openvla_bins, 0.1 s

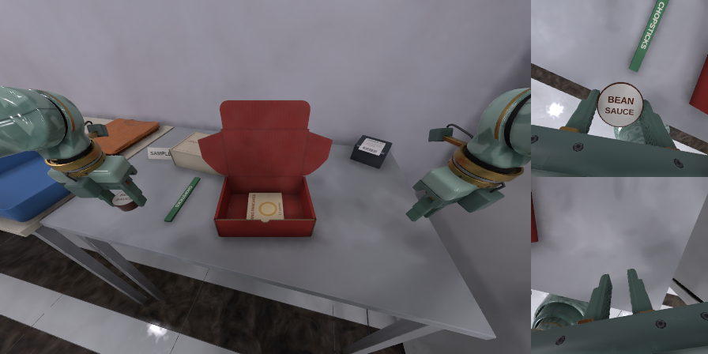R 320 73 365, 0 67 74, 97 -19 17, 23. L -317 54 405, 0 64 77, 100 0 0, 53. Base. Head 0 40. Camera 442, 0 -76 -65

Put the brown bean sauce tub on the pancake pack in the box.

128 128 128 128 128 128 53 145 125 133 128 128 128 119 128 128 128 128 128
